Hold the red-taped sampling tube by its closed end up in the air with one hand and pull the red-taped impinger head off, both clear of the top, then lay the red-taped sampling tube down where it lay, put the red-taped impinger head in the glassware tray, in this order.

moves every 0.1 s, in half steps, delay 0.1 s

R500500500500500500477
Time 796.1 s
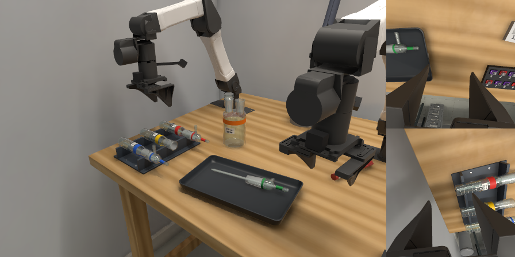C526 R465585480501600499562498421075 L556587366498600501563502422075

R500498497499496502500 L498496499496502502500
R501494496495490506500 L496492499489508504500
R502492491492480509500 L489488501481514508500
R503492490491470511500 L481486505473522511500
R506492484487458513500 L470482509464530515500
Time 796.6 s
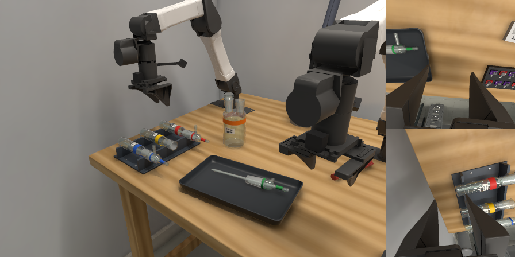C526 R465585480501600499564498423052 L556587367499600500562501421075

R505492478483448514500 L460478508456536518500
R502494476482442516500 L453478503451538522500
R500494474480438518500 L452482499448538522500
R499496473480436518500 L450482498448538522500
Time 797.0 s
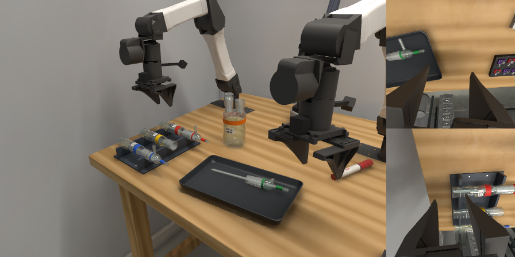C526 R467586479499600495578498438052 L552586371492599486548492413075

R499496473482436519500 L446480497447538524500
R499494473482434519500 L443478500447540524500
R497494472482434519500 L442476501446540525500
R497494472480434518500 L442472501446540525500
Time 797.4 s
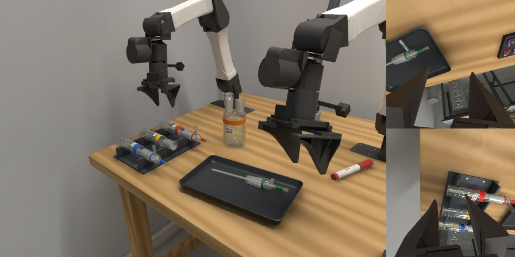C526 R468587477495599490592500461052 L547586374481594470533478408075

R497496472479434519500 L439470502446538525500
R499496473479434519500 L438468500447538526500
R500494472482432519500 L436466502447538526500
R500494469482432519500 L439466504447538526500
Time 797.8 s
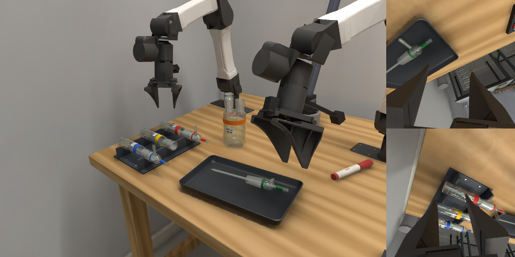C526 R469587476494598483599504487052 L540586378467584458518461409075

R498494467481432520500 L441464506446538528500
R500496469480432518500 L441460509446538528500
R501496470480432518500 L441458509447538529500
R500494469480432518500 L440454507447536529500
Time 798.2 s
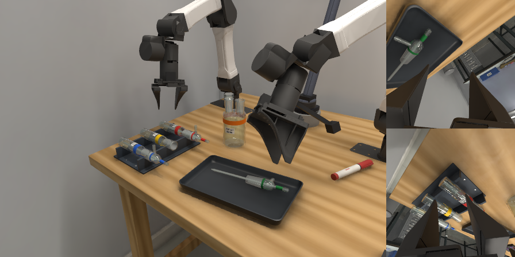C526 R469588474494597477598510514052 L535586381453572450504445417075

R501494467481432520500 L440452510447536529500
R501492470481434520500 L439460512449538528500
R500492472481434520500 L440474516450538523500
R499492473482438519500 L441480521452540520500
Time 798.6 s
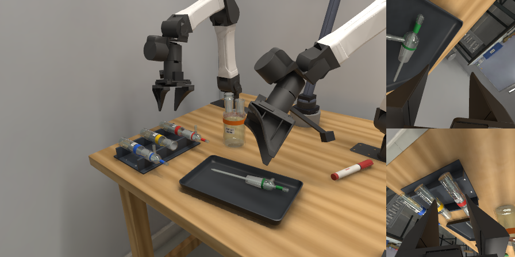C526 R470589473496595471590516540052 L528586384438558447495429429075

R498492475483440517500 L440482526458540520500
R498492477483448514500 L444484524463536519500
R499492479484458513500 L454488519470530514500
R500490482487470510500 L466494516478522511500
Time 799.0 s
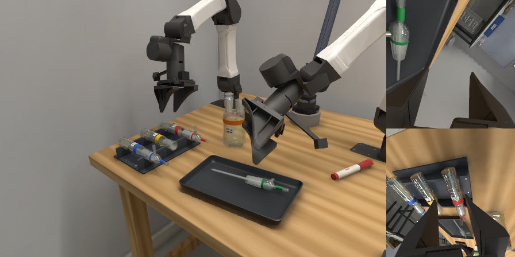C526 R470589471499594466577523559052 L522585387426544449490418444075

hold
hold
hold
R498494493
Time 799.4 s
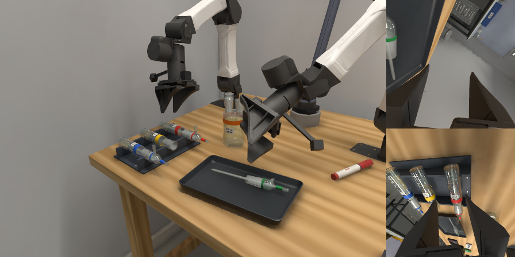C526 R470589470500593464571525565052 L520583387422538450490414450075

R501510493496496502500
R505532494500498500500
R504556495503502500500
R503580497506504499500
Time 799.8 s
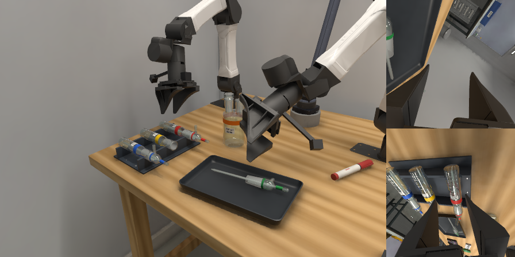C526 R471591470500593464571525566052 L519582387421536450491413451075

R499594494506506499500
R497598487
R495586481502504504500
R491568477
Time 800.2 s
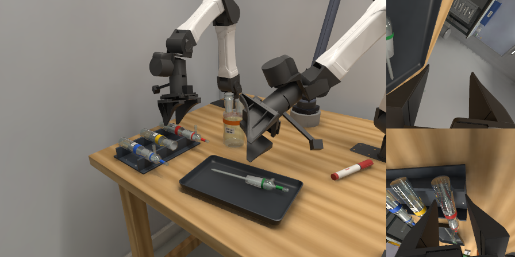C526 R472602470502595467572521566052 L519582387421536450491413451075

R491550477
R492538481
R493528486
hold
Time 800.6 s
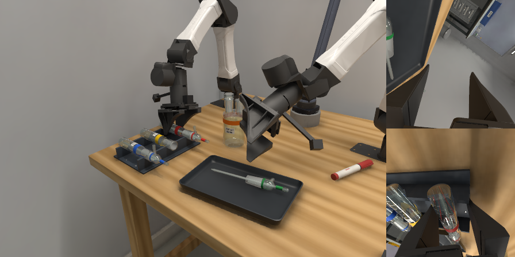C526 R471608467500594466572523566052 L519582387421536450491413451075

hold
hold
R496508499
R490500497
R488498495504502498460
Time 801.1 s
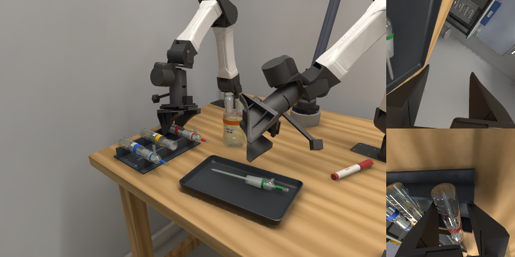C526 R470608466499594465572525565052 L519582387421536450491413451075

R488498495503502500460
R490496497503502500460
R496498499503502500471
hold
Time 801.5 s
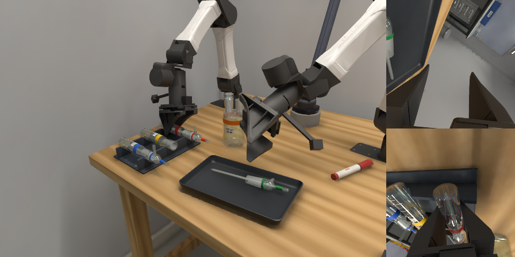C526 R470608466499594465572525565028 L519582387421536450491413451075

hold
R493486499502502501500 L495516512497508497500
R490464497499502504500 L491516514494510498500
R490438497496502507500 L489516517490514500500
R488416498 L482514522486520501500
R492394494 L476512527479524503500
R497380485495504506500 L469506531474530507500
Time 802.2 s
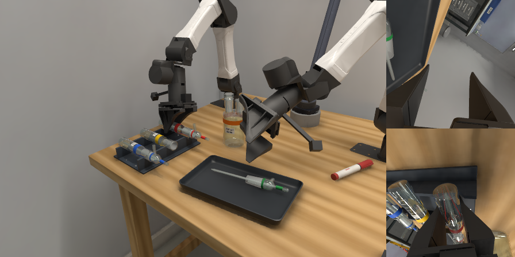C526 R470606466499594466572524565028 L519582388420535451490412453075

R504390470497508503500 L465500533470534511500
R514422452504514498500 L462494534466536513500
R526452431508518494500 L460488532464538515500
R534478411511524493500 L461482528465538518500
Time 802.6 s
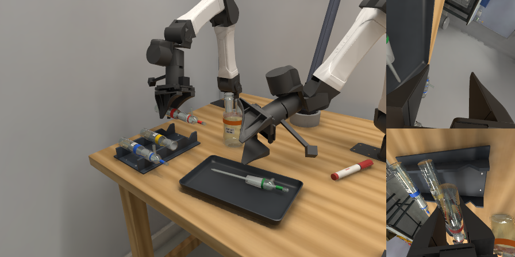C526 R468589460495592462572530563028 L515584390414527458487407466075

R536498397512530492500 L460478527463536519500
R537500393511536493500 L463476526463536519500
R532494392508538496500 L464478528463536519500
R527488398504538498500 L468478526465534518500
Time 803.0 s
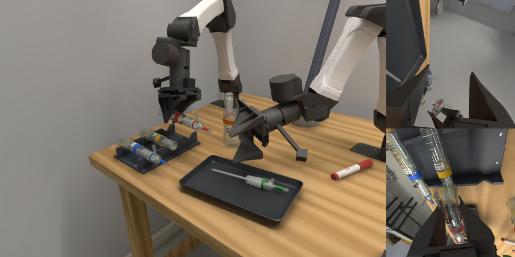C526 R474588442495594465578526557028 L510583394407516468489402482075

R522490420504534498500 L475480521469528516500
R517494444507530498500 L479482516476524514500
R513500472 L487484513481518510500
hold
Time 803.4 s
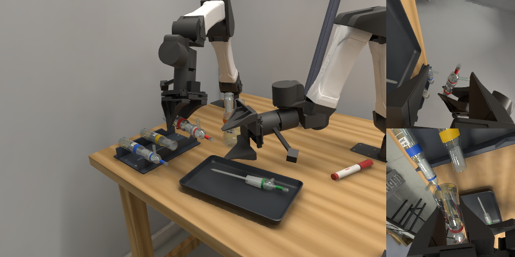C526 R477585428491593464584527547028 L506581396403508478493400495075

hold
L499502502
hold
L495508496496500499500
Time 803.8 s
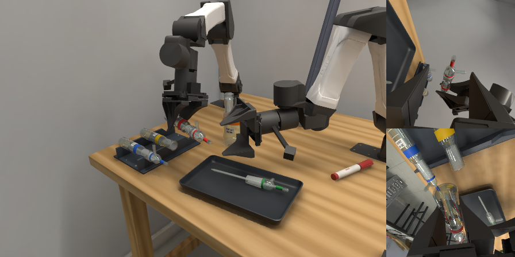C526 R477585428490594467586525544028 L506579397402504481496400498075

L485508493495496496500
L472506487497492495500
L454500483497490497500
L443496479497490497465
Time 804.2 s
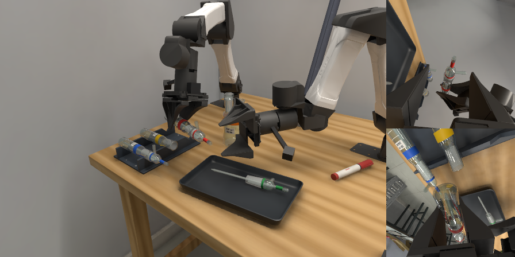C526 R477586428490594467587524544028 L504579397402504480496400499075

L437506476497490495500
L443518479496492492500
L448528481496496489500
L460530485496500489500
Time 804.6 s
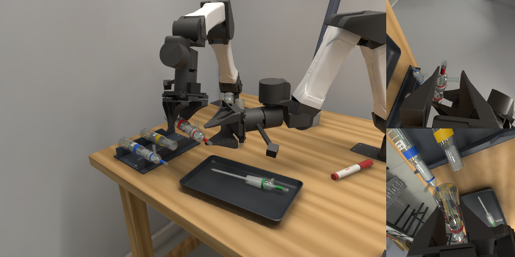C526 R477586428490594467587524544028 L495575396402501478500400499040

L473528486
L482526490
hold
L487520497498502490460
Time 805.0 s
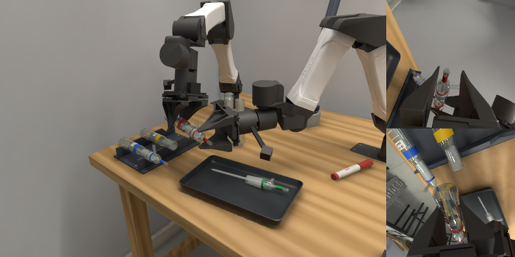C526 R477586428490594467587524544028 L492576395402502478498400499040

hold
hold
L490516497498502493500
hold
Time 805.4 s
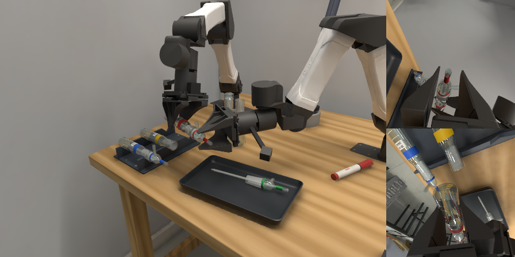C526 R477586428490594467587524544028 L492577395403503478497400499038

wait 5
R498494499497498500500 L497504497
R495486503494498501500 L505498494496504499500
R491482511493496502500 L511486486496504502500
R487482515492496501500 L516476477495504506500
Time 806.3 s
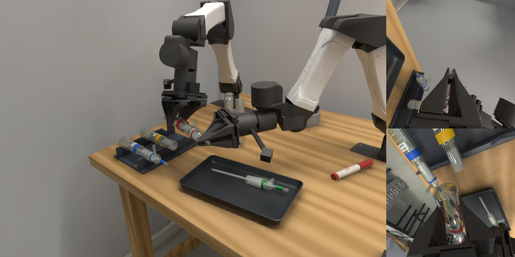C526 R476585428489594468587525542028 L492578394403504477496400498007

R485482524 L521474468
R479476535 L525468461
R473470542 L529464449495500509500
R467466553495496506500 L534464437495498509500
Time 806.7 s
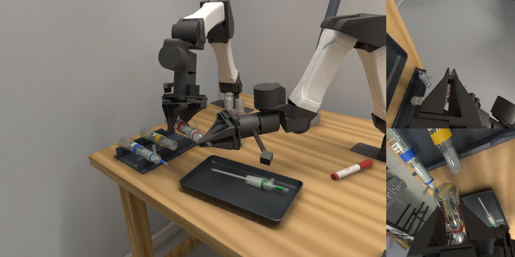C526 R476587429491593465588524542028 L493578394402505483495400499007

R461466563 L541468425498496509500
R453468573498498506500 L545472410499494507500
R448470582499500507500 L551474400499492507500
R461472572 L543470426
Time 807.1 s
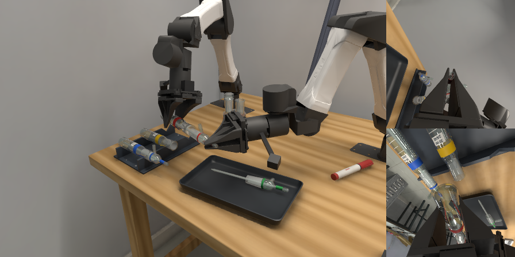C526 R472586435491593463588525541028 L497578386401505484495400500007

R476476561 L534468456498508509500
R479476550 L528466466
R482478537 L523464472
R484478526 L518462481
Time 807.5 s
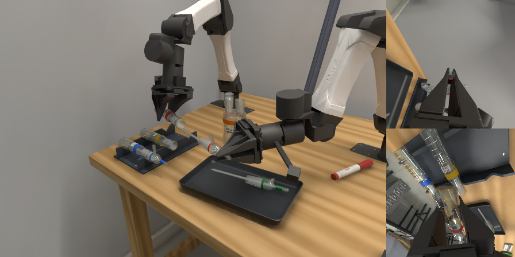C526 R468585445490593466588525541028 L502578377402506483494400499007

R491480514
L509460502
R498480499
hold
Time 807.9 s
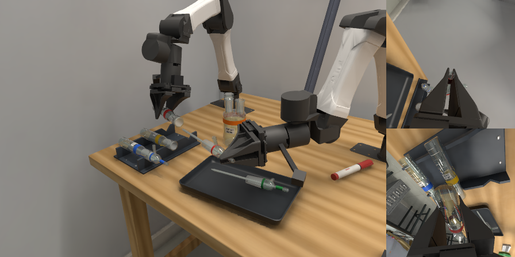C526 R466586448490594466587524542028 L503578374401506485494400499007

R496480499 L507466501497502510500
R498484506491492505500 L511480499502498501500
R500490516491488505500 L517494498508494494500
R504498537491480505500 L524500499514490486500
R504506552491470505500 L530506499521486478500
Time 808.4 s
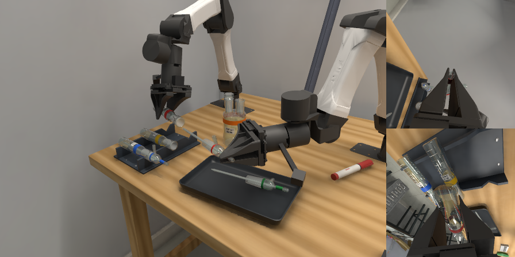C526 R467586449491594466587524544028 L503578375401506485494400499007

R505516563489462507500 L531504494529482472500
R505528563488456508500 L532504493532480467500
R503540549488458508500 L535510495536478462500
R501554530488462508500 L537512496539478459500
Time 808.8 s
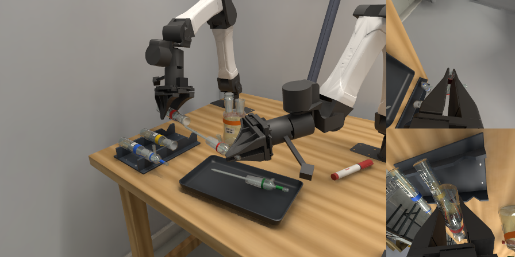C526 R469591461496594467581522554028 L506577374403516481485402490007

R498572509489472507500 L544516494540476458500
R494584495492480504500 L553524492543474455500
R492574488492486504500 L559530494542474452500
R486560483 L563536495544474450500
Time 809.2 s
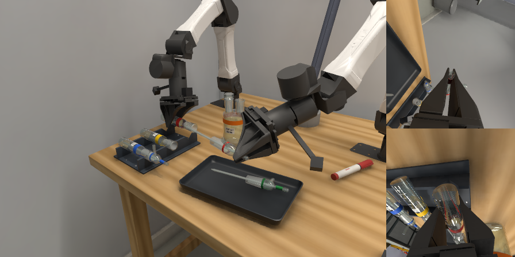C526 R472603468502595468574520564028 L510578373409535478471408473007

R486548483 L561552504544478450500
R494538492 L562566510544482450500
R498530499 L565566509545482449500
L565560509546480447500
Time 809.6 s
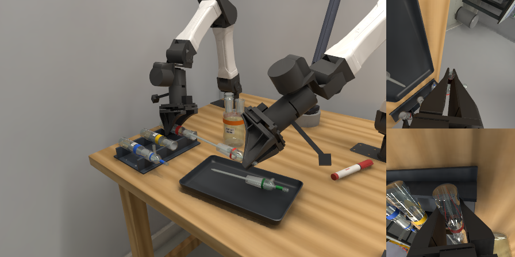C526 R470608466500594465572524566028 L515583374419555479458420457007

L560552508546480447500
L559550513547480446500
L563550515547480446500
L564548517546480447500
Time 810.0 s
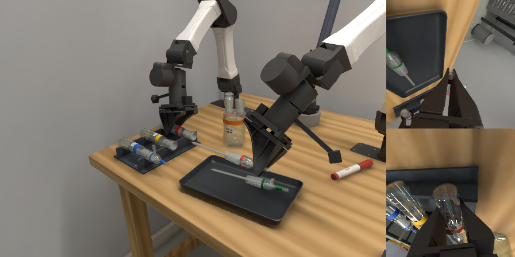C526 R470608465500594465571525565028 L521589373435574484447441440007

L558540517543482455500
L550532518535484464500
L539524516
hold
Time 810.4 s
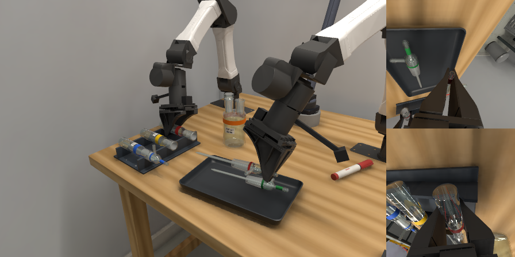C526 R470608465500594465571525565028 L527593374451587493443462428007

hold
hold
R502526504500498497524
hold
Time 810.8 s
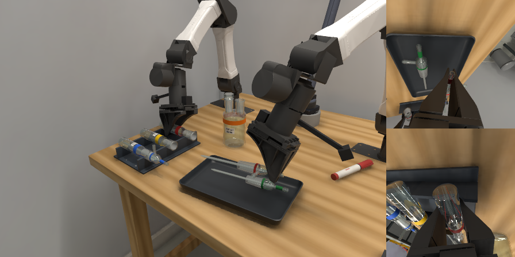C526 R470608465500594465571525565028 L530595375457590496442469425007

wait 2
R500514503
R497480497496498502500 L496508502508498496500
R491442495491498505500 L493512502512498495500
R493414502 L493524505520496488500
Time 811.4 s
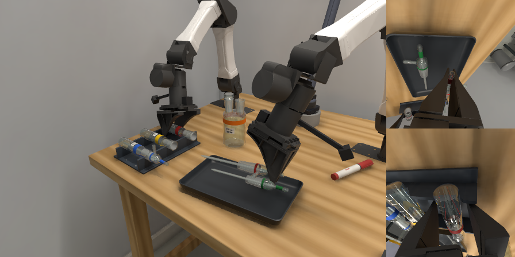C526 R470608465500594465571525566052 L531595376457590496442469425007

R493390512 L498536509528496482500
R493374521 L504548511536494475500
R497380532 L512558517541492472500
R506408536498496499500 L518562520541492472500
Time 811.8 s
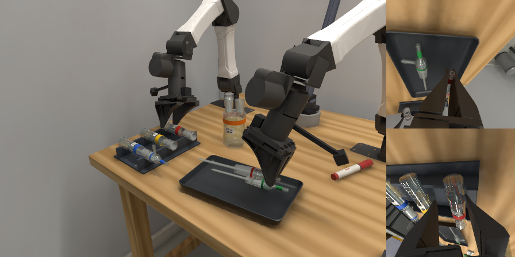C526 R468598466497592461571529564052 L529598375461592502441477423007

R512434536 L519560524537494474500
R516458528 L519558521529496480500
L514556517
L510544513
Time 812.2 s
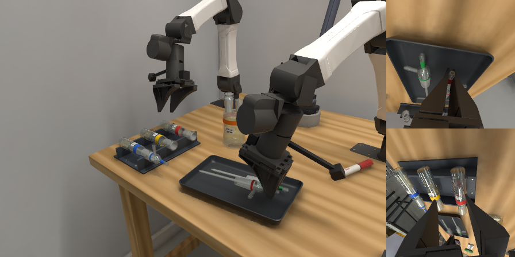C526 R468588470497592461571530564052 L530607377472595515441495420007

L506534508511496496500
L505528507
hold
hold
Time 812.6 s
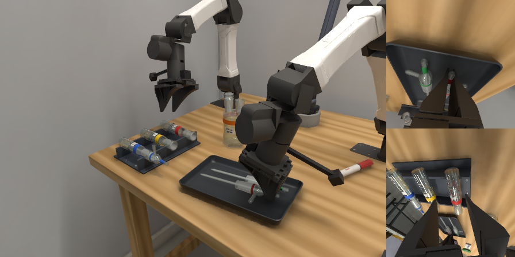C526 R469589471499593463571527565052 L530609378474595518440499420007

hold
L505526504507496498519
hold
hold
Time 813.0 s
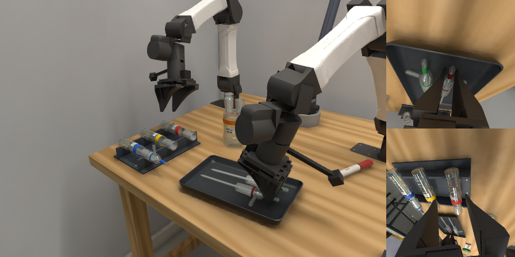C526 R470589471499593463571527565052 L530609378474595519440499420026

hold
L504518501
L498488496502498504500
L495456488498502509500
L500434482492502509500
L505418475487502510500
L508406481481502513500
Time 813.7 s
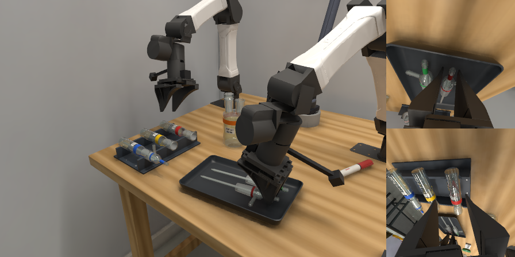C526 R470589471499593463571527565052 L531609378474595519440499420026

L511402486476504517500
L507404488472500518500
L506416492472498518500
L508440494476498514500
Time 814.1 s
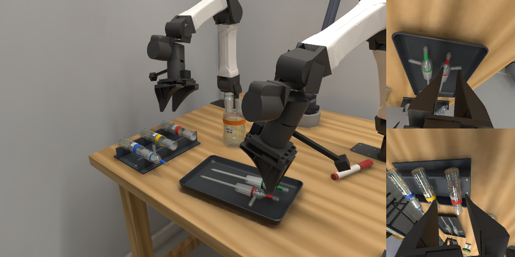C526 R469589471499593463571527565052 L530599376468594513440491420026

L503458497480498512500
hold
hold
hold
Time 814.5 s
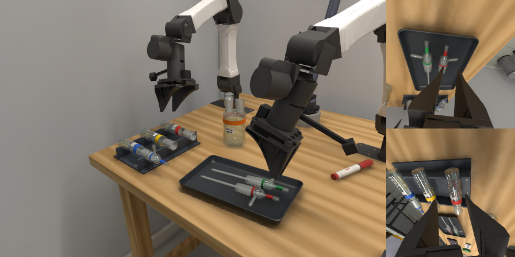C526 R469589471499593463571527565052 L532591376463593504441480421026

hold
L496484499
hold
hold
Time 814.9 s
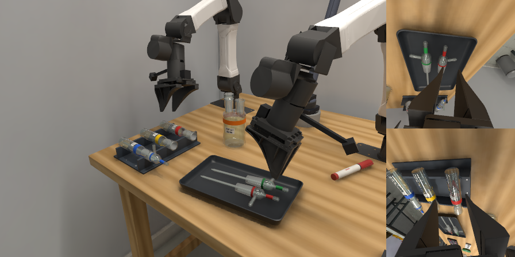C526 R469589471499593463571527565052 L532591376463593503442479422026

hold
hold
hold
hold
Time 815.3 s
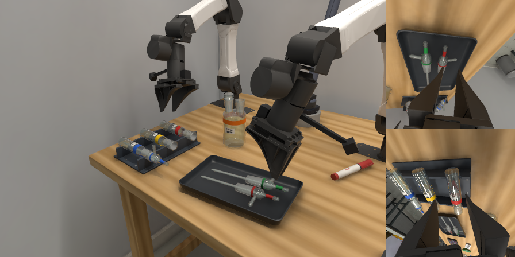C526 R469589471499593463571527565052 L532591376463593503442479422026

hold
hold
hold
hold
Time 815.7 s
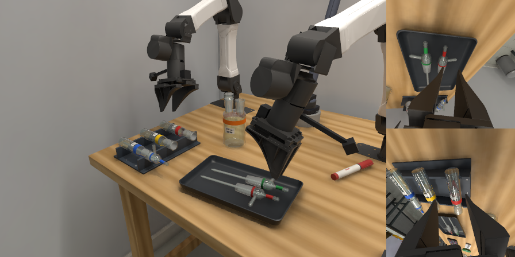C526 R469589471499593463571527565052 L532591376463593503442479422026

done
